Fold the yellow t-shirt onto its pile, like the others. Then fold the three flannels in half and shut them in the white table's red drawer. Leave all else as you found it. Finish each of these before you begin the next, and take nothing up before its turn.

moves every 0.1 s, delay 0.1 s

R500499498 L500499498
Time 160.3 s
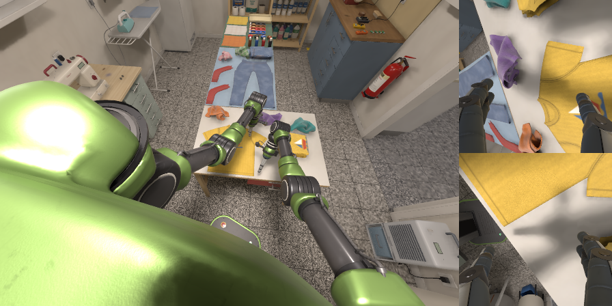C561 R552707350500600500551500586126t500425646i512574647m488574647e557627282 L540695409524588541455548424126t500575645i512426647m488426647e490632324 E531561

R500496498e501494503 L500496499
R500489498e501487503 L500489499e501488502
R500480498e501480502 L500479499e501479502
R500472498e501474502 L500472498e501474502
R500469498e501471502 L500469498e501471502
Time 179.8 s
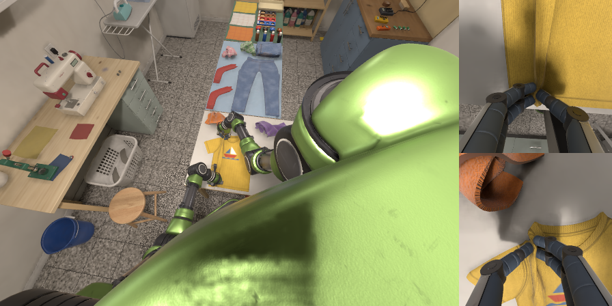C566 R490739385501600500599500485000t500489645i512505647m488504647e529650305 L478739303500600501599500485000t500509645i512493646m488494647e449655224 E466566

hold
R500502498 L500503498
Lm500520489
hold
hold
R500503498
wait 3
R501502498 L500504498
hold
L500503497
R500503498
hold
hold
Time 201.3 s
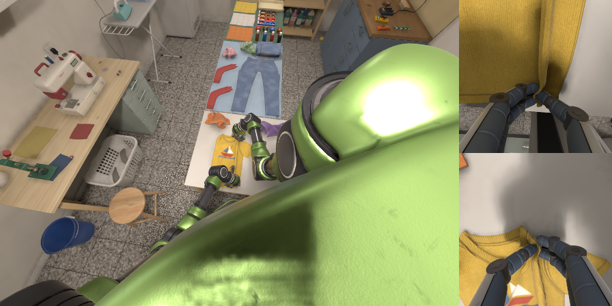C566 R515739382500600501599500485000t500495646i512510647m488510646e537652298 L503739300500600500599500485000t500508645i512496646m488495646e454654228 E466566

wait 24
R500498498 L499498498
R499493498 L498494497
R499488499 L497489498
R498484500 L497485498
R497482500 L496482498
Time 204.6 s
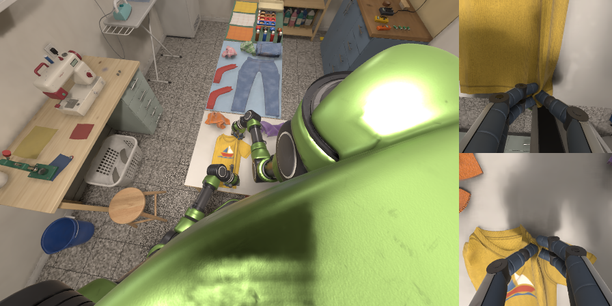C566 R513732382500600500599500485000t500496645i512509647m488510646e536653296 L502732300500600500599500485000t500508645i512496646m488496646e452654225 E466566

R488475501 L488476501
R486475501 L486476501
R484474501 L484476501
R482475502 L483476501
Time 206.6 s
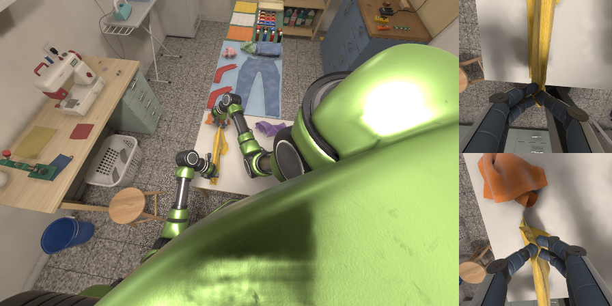C566 R484705387500600500599500485000t500496645i512509647m488510646e529651302 L473705305500600500599500485000t500508645i512496646m488496646e448655221 E466566

R495498500
L498499499
hold
hold
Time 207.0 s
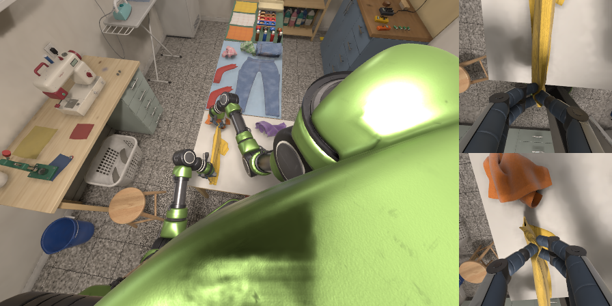C566 R482704387500600500599500485000t500496645i512509647m488510646e528650303 L470704305500600500599500485000t500508645i512496646m488496646e448655221 E466566

hold
hold
L500500498
hold
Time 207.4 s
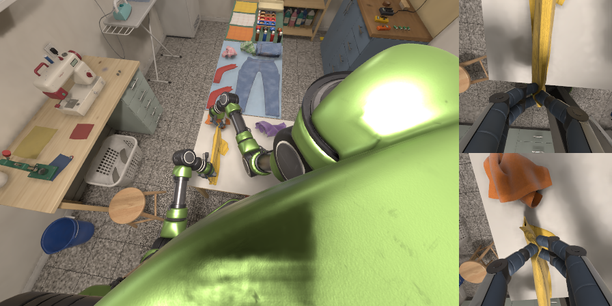C566 R481704387500600500599500485000t500496645i512509647m488510646e528650303 L470704305500600500599500485000t500508645i512496646m488496646e448655221 E466566

hold
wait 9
R503501498 L502501498500500501500
R505502498501500501500 L505503498
R508504498501500502500 L508505497500500502500
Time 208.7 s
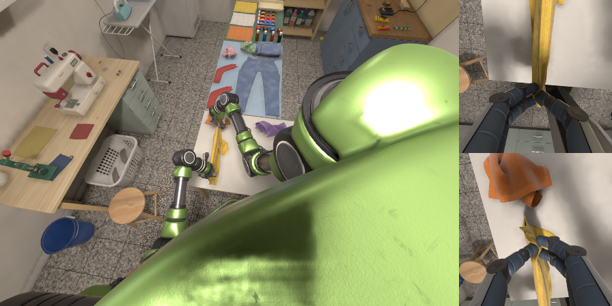C566 R482704387500600500599500485000t500496645i512509647m488510646e528650303 L470704305500600500599500485000t500508645i512496646m488496646e448655221 E466566

R510505498501500503500 L510506497500500503500
R511506497500500503500 L511507497
R512507497501500503500 L512507497501500503500
R512508497501500504500 L512508497501500503500
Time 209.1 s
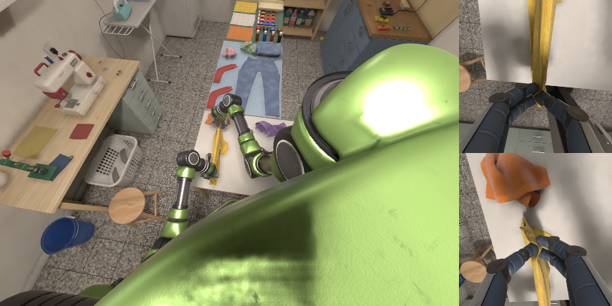C566 R484706387497600500599503485000t500496645i512509647m488510646e530651302 L473706304497600500599503485000t500508645i512496646m488496646e448655221 E466566

R513508497501500504500 L513509497501500504500
R513509497501501504500 L513509496501500504500
R514509497501501504500 L514510496501500504500
R514510496501500504500 L514511496501500504500
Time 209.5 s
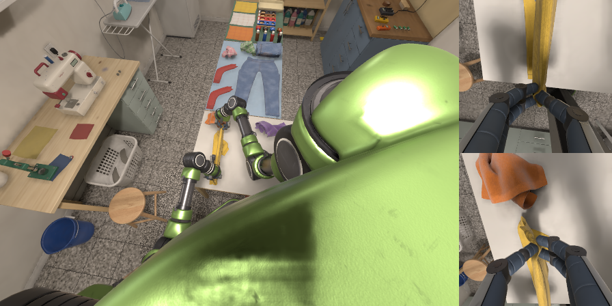C566 R488709386493600501599507485000t500496645i512509647m488510646e532652299 L477709304493600501599507485000t500508645i512496646m488496646e449655221 E466566

R514511496501500505500 L514511496501500505500
R514512496501500505500 L514512496501500505500
R514513496501500506500 L514512496501500506500
R514513496501500506500 L514513496501500506500
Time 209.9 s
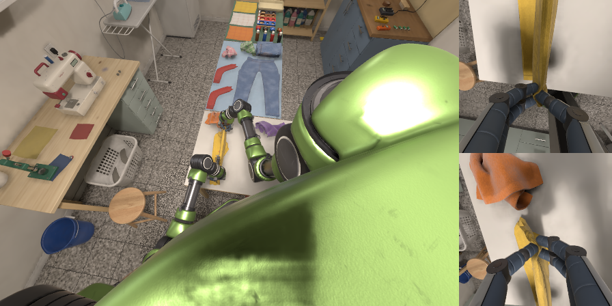C566 R493712386488599502598512485000t500496645i512509647m488510646e533653297 L481713303488599502598513485000t500508645i512496646m488496646e450655221 E466566

R514513497501500507500 L514513497501500506500
R514513497501500507500 L514514496501500506500
R514514497501500507500 L514514496501500506500
R513514496501500506500 L514515496501501506500
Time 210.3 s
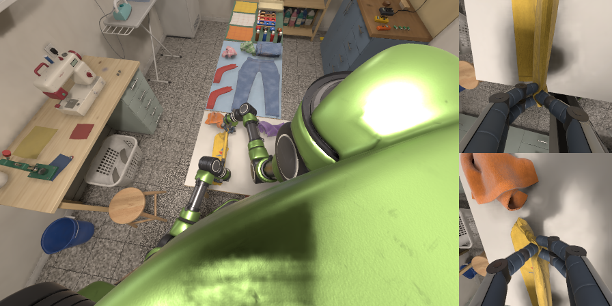C566 R497717385481598503597519485000t500496645i512509647m488510646e535653296 L485717303481598502597519485000t500508645i512496646m488496646e451655222 E466566

R514514496501500506500 L513515496502501506500
R514514496502500506500 L513515496502500507500
R514514496502500506500 L514514496501500507500
R514514496501500506500 L514513496501500506500
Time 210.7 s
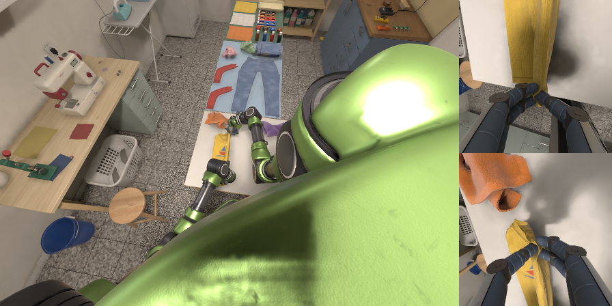C566 R501722384474596504595526485000t500496645i512509647m488510646e537653295 L490722302474596504595527485000t500508645i512496646m488496646e452655224 E466566

R513513496501500506500 L514513496501500506500
R513512497501500506500 L514513496501500506500
R513512497501500506500 L513513496501500506500
R514511497501500506500 L513512496502500505500
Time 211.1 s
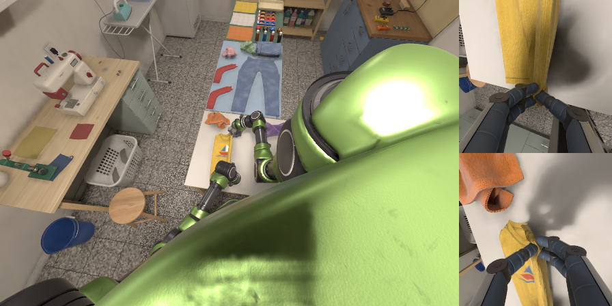C566 R505726383467594505593533486000t500496645i512509647m488510646e538653296 L494726301467594505593534485000t500508645i512496646m488496646e455654226 E466566

R513511497501500505500 L513511496502500505500
R512510496501500505500 L512511496501500505500
R512510497501500505500 L512510496501500504500
R511509497501500505500 L511510497501500504500
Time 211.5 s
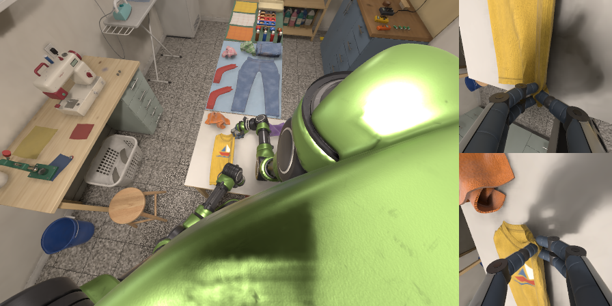C566 R509730383462592506591539486000t500496645i512509647m488510646e540653297 L498730300461592506591539486000t500508645i512496646m488496646e458653228 E466566

R511509497501500504500 L510509497501500504500
R510508497501500504500 L509509497501500504500
R509507497 L509507497501500504500
R508506498501500503500 L509507497
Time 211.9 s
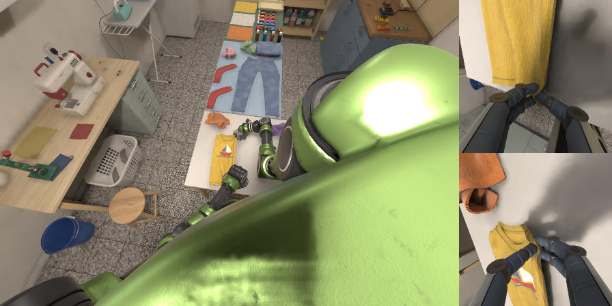C566 R513733382457590507589544486000t500496645i512509647m488510646e541652299 L501734300457590507589544486000t500508645i512496646m488496646e461652231 E466566

R507505498501500503500 L507506497500500503500
R505504498 L505504498
hold
hold
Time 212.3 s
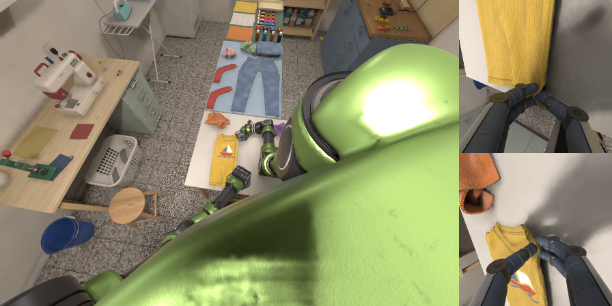C566 R515735382454588507587547487000t500496645i512509647m488510646e543651301 L504736299454588507587547486000t500508645i512496646m488496646e463651233 E466566

hold
hold
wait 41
L502500498
L503500498
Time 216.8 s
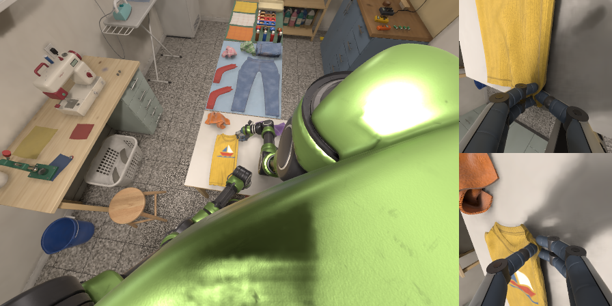C566 R515736382454588507587547487000t500496645i512509647m488510646e543651302 L504736299453588507587547486000t500508645i512496646m488496646e464651233 E466566

R501499498 L505500498501500499500
L505500498
hold
hold
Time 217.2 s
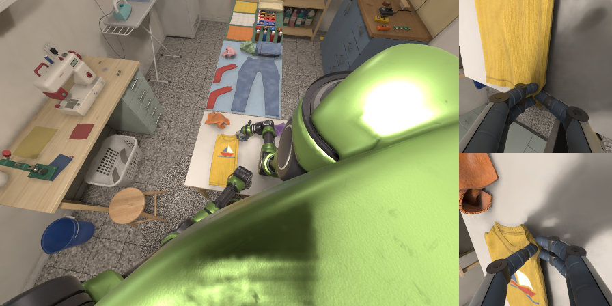C566 R515736382454588507587547487000t500496645i512509647m488510646e543651301 L505736299454588507587547486000t500508645i512496646m488496646e464651233 E466566

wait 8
Ri500478489 L500499498t500474485i500520489m500520489
Rt500517489i500486493m500488494 Lt500483490i500511493m500511493
Rt500495498i500503498m500504499 L501499498t500503498i500493499m500493499
R501499499500501500500t500478500i500517500m500516501 Lt500519500i500480500m500480500
Rt500474501i500520500m500519501 L501498499500500501500t500523502i500477501m500477501
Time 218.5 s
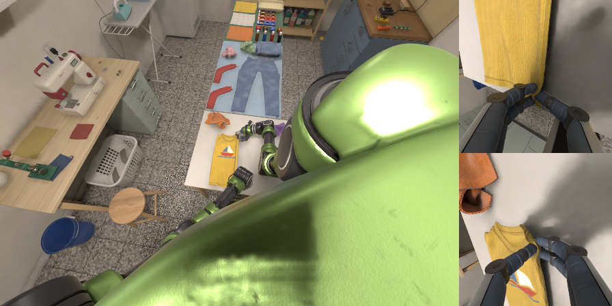C566 R516736382454588507587547487000t500494644i512510646m488511645e543651301 L506736299454589507587547486000t500508643i512493645m488493645e464651233 E466566

R502499498t500476501i500519501m500517501 L502497499t500521502i500479501m500480501
R503498498499500500500t500490500i500509500m500508500 L503496499500500500500t500509501i500489501m500490501
R504496498499500499500t500498500i500502500m500502500 L503496498500500499500t500502500i500497500m500497500
R504494498 L504494498500500498500
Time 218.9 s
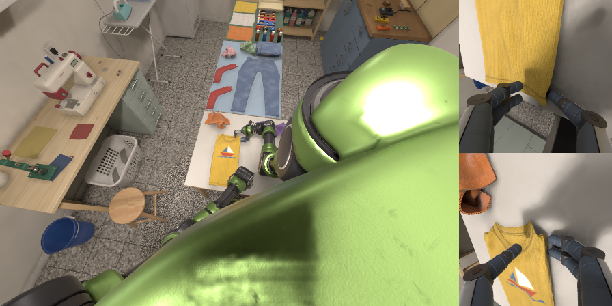C566 R516736382454588507587547486042t500469645i512529646m488529646e543651301 L506735299454588507587547486041t500530646i512471647m488472647e465651233 E466566

R505493497500500498500 L505493498
R505491497500500498500 L505491498500500498500
R505489497500500497500 L505490497499500497500
R505487498499500495500 L505489497499500495500
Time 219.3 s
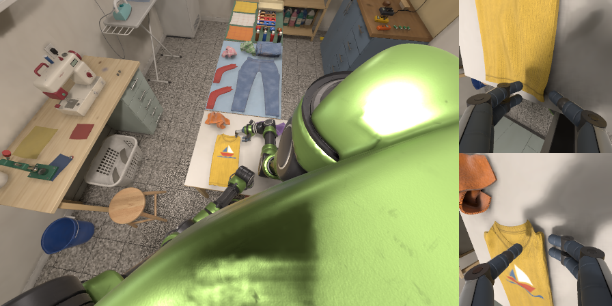C566 R518734381456589507588545485040t500471645i512528646m488528646e543652300 L508733299455589507588545486041t500530645i512472647m488472647e464651233 E466566

R504486498499500494500 L504487498499500494500
R503484498499500493500 L503485498499500493500
R503483498499500492500 L503483498499501492500
R502481499499500492500 L503481498499501492500
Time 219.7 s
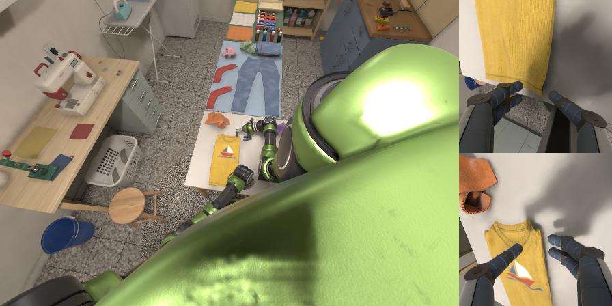C566 R519729381462592506591539485040t500471645i512528646m488528646e542653296 L510729298462592506591539486041t500530645i512472647m488472647e463652231 E466566

R501481499499500492500 L501481499499500492500
R500480499498500491500 L499481499498500491500
R498479499498500491500 L498480500498500491500
R496479500498500490500 L496480500498500490500
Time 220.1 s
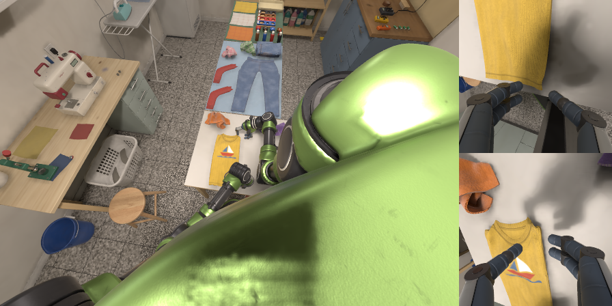C566 R520724381470595504594530484040t500471645i512528646m488528646e541653293 L510723298471595505594530485041t500530645i512472647m488472647e460653229 E466566

R494479500499500490500 L494480500499500491500
R493480500499500491500 L493480500499500491500
R492480500499500492500 L492481500499500492500
R492481500499500492500 L492482500499500492500
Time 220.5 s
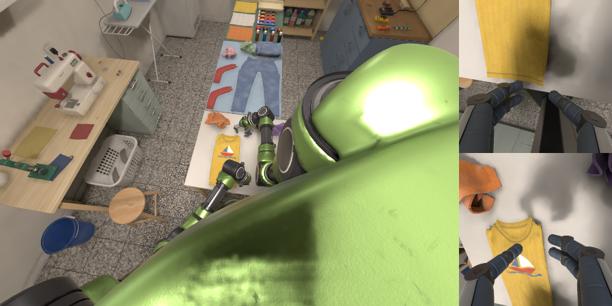C566 R519718381481598503597520484040t500471645i512528646m488528646e539654292 L509717298481598503597520484041t500530645i512472647m488472647e457654227 E466566

R491482500499500493500 L491483500499500493500
R492483500499500493500 L492484500499500493500
R492485500499500494500 L492486500499500494500
R494489500 L495490500
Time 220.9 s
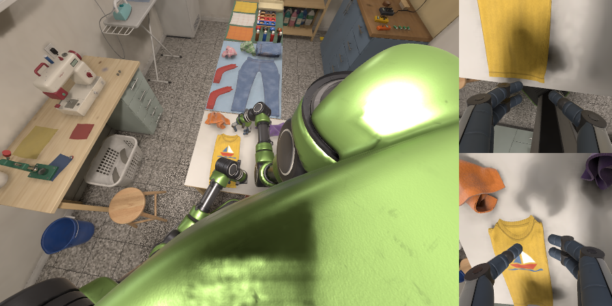C566 R516712382489599501598511484040t500471645i512528646m488528646e538654291 L507712299489599502598511484041t500530645i512472647m488472647e454654225 E466566

L497494499
hold
hold
hold
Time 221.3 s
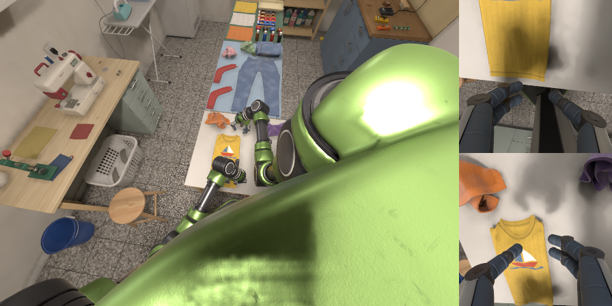C566 R515710382491600501598509484040t500471645i512528646m488528646e538654292 L506710299491600502598509484041t500530645i512472647m488472647e454654224 E466566

B500500499
B501505493
B503515481
B505525467
L496499497 B507535455
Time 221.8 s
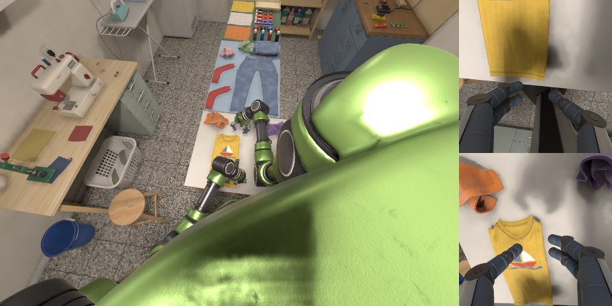C567 R514711381491600501598509484040t500471645i512528646m488528646e536654291 L505710298491600501598509484041t500530645i512472647m488472647e452654223 E466566

B508543445
B510549437
B512553430
B513556426
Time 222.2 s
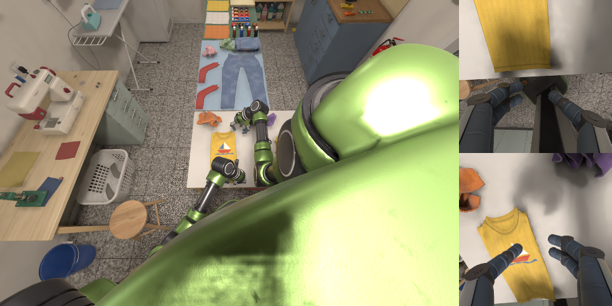C566 R515710382491600501598509484040t500471645i512528646m488528646e537654292 L505710299491600502598509484041t500530645i512472647m488472647e453654224 E466566

B513556425
B513555427
B512552432
B510547438
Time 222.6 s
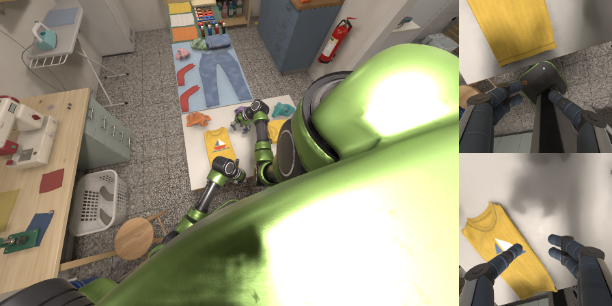C566 R515710382491600501598509484040t500471645i512528646m488528646e538654293 L505710299491600502598509484041t500530645i512472647m488472647e453654225 E466566

B508540447
B506532457
B504523470
B502512483
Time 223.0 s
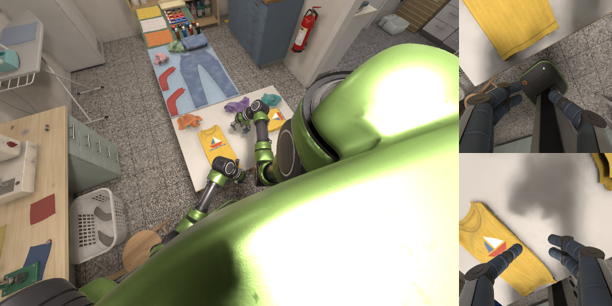C566 R516710382491600501598509484040t500471645i512528646m488528646e539654293 L506710300491600502598509484041t500530645i512472647m488472647e455654225 E466566

hold
hold
hold
hold
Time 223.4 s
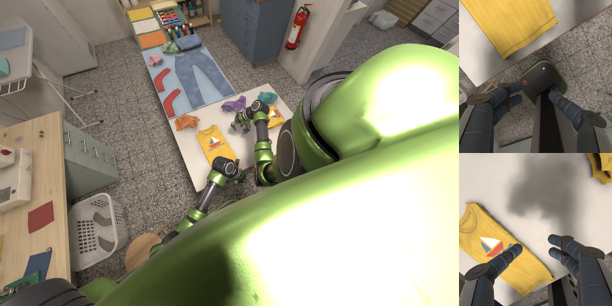C566 R516710382491600501598509484040t500471645i512528646m488528646e538654292 L506710299491600502598509484041t500530645i512472647m488472647e454654224 E466566

hold
hold
E507500
E526500
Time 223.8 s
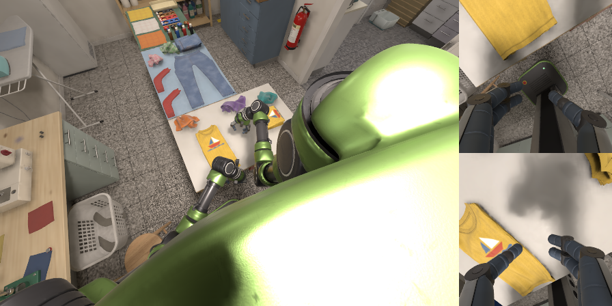C566 R515710382491600501598509484040t500471645i512528646m488528646e538654292 L505710299491600502598509484041t500530645i512472647m488472647e453654224 E466566

E547500
E558500
E547500
hold
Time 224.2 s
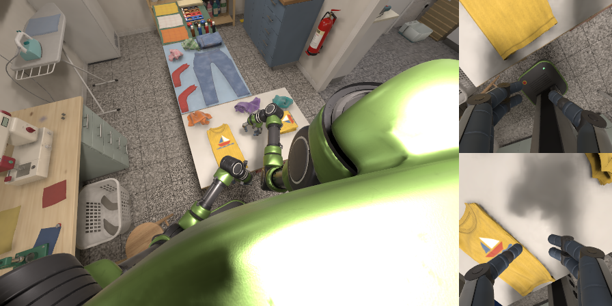C566 R538710378491600502595509469040t500471645i512528646m488528646e546654285 L516710297491600503595509469041t500530645i512472647m488472647e452654231 E474566

hold
hold
hold
hold
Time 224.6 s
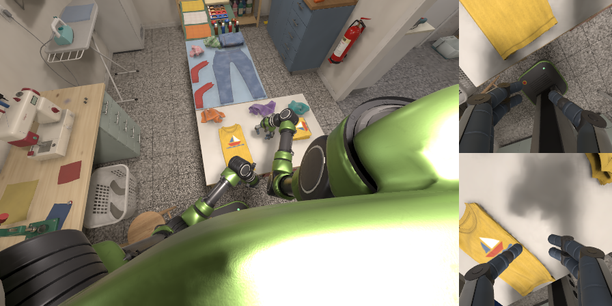C566 R552710373492600503591509460040t500471645i512528646m488528646e551654281 L522710295492600504591509460041t500530645i512472647m488472647e453654236 E480566

hold
L500499504502502500500
L500499508505504499500
L500499513507506499500
L500499514508507499500
L500498516509508499500
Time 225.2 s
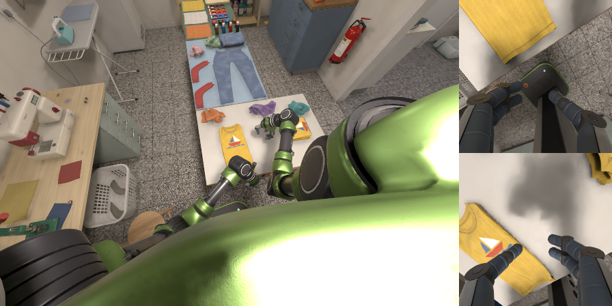C566 R552710373492600503591509460040t500471645i512528646m488528646e551654281 L522710298492599508590510457041t500530645i512472647m488472647e453654236 E480566

L500498517509508499500
L501498518509509499500
L501498518510509499500
L501497519510509500500
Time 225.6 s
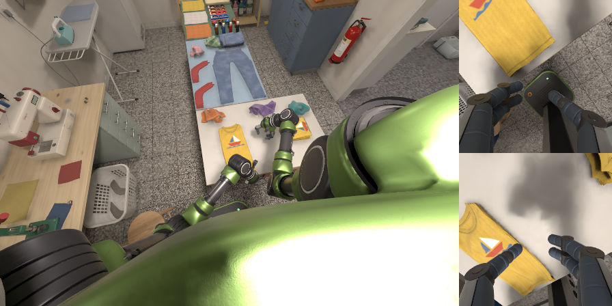C566 R552710373492600503591509460040t500471645i512528646m488528646e551654281 L522710304495598518586514451041t500530645i512472647m488472647e453654237 E480566

L501496519511510500500
L501496520511510500500
L501496520511511500500
L501495521512511500500
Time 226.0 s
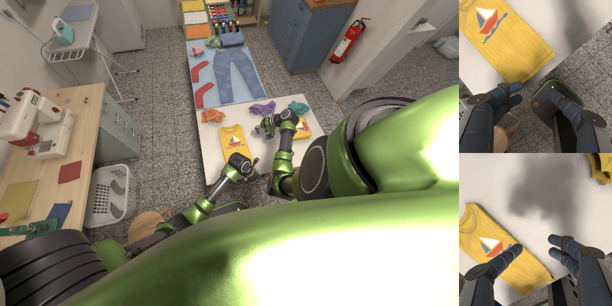C566 R552710373492600503591509460040t500471645i512528646m488528646e551654280 L523709310497596529580519444041t500530645i512472647m488472647e454654238 E480566

L502494521512512500500
L502494522512512500500
L502493522513513501500
L502493522513513501500
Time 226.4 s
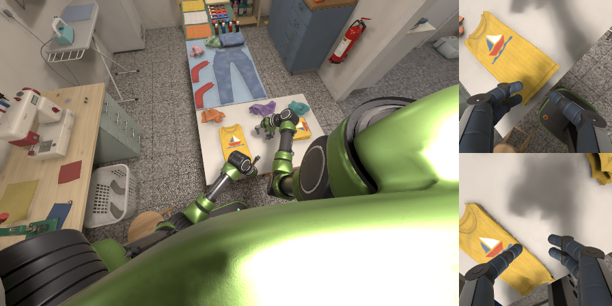C566 R552710373492600503591509460040t500471645i512528646m488528646e551654280 L523707318502591541573527437041t500530645i512472647m488472647e455654239 E480566

L502492522513514502500
L503492522513514502500
L503491521513515502500
L504491521514515502500
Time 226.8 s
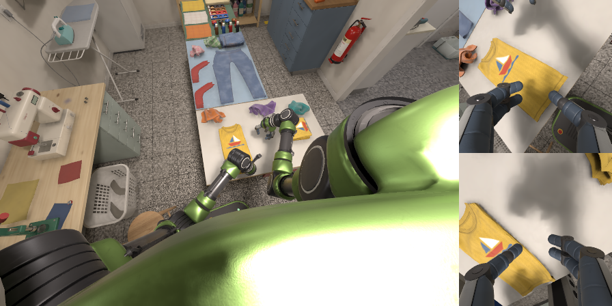C566 R552710373492600503591509460040t500471645i512528646m488528646e551654280 L524705326507585553562538431041t500530645i512472647m488472647e455653241 E480566

L504490521514516503500
L504490521514516503500
L504490520514516504500
L503490519514517504500
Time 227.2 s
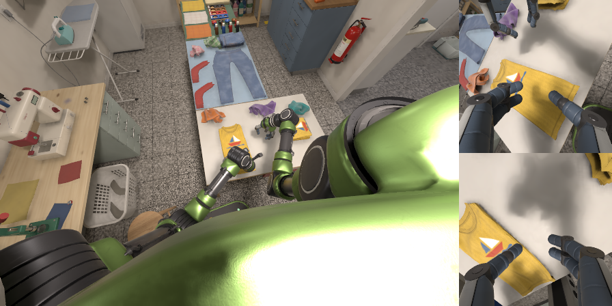C566 R552710373492600503591509460040t500471645i512528646m488528646e551654280 L526702333515576563549550428041t500530645i512472647m488472647e456653242 E480566

L504490519514517504500
L504490518514518505500
L505490517514518505500
L505490516514518506500
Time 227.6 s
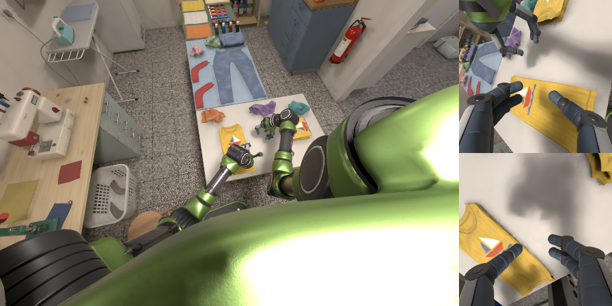C566 R552710373492600503591509460040t500471645i512528646m488528646e551654280 L528699340525567570532563429041t500530645i512472647m488472647e457653244 E480566

L505490515514518506500
L505491515514519507500
L505491514513519507500
L504492512513519508500
